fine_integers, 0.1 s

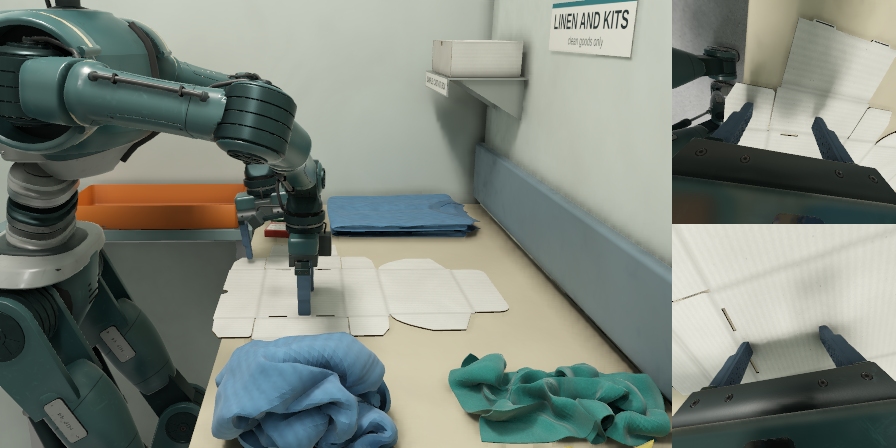R 399 -51 15, 1 0 -100, 5 100 0, 94. L 329 154 31, 13 -1 -99, 99 0 13, 83. Base. Camera 410 -1098 455, 4 96 -28, 100 -4 0
39883,-5106,1487,817,31289,5,9385,32937,15423,3055,21548,21498,1260,8264,0,0,0

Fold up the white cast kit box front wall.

39352,-5204,492,935,31435,138,9400,29427,11711,3279,21176,21157,1892,11000,-2,-1,0
